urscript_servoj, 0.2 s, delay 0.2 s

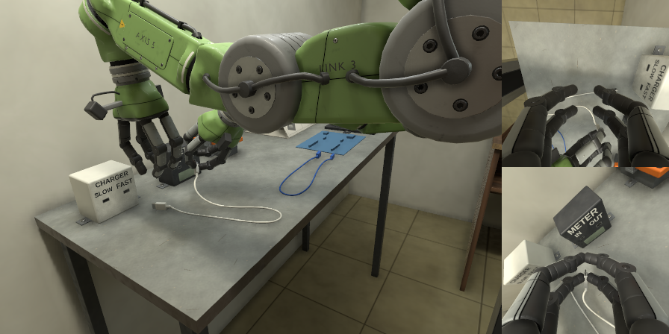R joints -37 -25 56 79 130 87 -41, 531 13 88, 70 1 -72, -44 -79 -44, 0, tips 18 -5 144, 18 5 143, -18 8 146, -18 -8 146. L joints -3 -15 86 43 75 -161 -103, 486 159 134, -7 -6 -100, 100 1 -7, 23, tips 18 20 146, 18 -20 146, -18 -20 147, -18 20 147. Torso joints 743. Base. Camera 26 495 343, 55 -74 -38, -82 -57 -5
servoj([-0.6441, -0.4401, 0.9700, 1.3867, 2.2606, 1.5185, -0.7210]) # right
rq_move(255) # right
set_thumb([0.018, -0.005, 0.144]) # right
set_index([0.018, 0.005, 0.143]) # right
set_middle([-0.018, 0.008, 0.146]) # right
set_ring([-0.018, -0.008, 0.146]) # right
servoj([-0.0573, -0.2570, 1.4950, 0.7460, 1.3166, -2.8061, -1.7989]) # left
rq_move(208) # left
set_thumb([0.018, 0.020, 0.146]) # left
set_index([0.018, -0.020, 0.146]) # left
set_middle([-0.018, -0.020, 0.147]) # left
set_ring([-0.018, 0.020, 0.147]) # left
set_torso([0.743])
set_base([0.000, 0.000, 0.0000])

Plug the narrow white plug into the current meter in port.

servoj([-0.7686, -0.5840, 0.6434, 1.6919, 1.9215, 1.0837, 0.4566]) # right
set_thumb([0.018, -0.007, 0.143]) # right
set_index([0.018, 0.005, 0.144]) # right
set_middle([-0.018, -0.001, 0.142]) # right
set_ring([-0.018, 0.000, 0.142]) # right
servoj([-0.1956, 0.0193, 1.4283, 0.4500, 1.3830, -2.7163, -1.6827]) # left
set_thumb([0.018, 0.020, 0.147]) # left
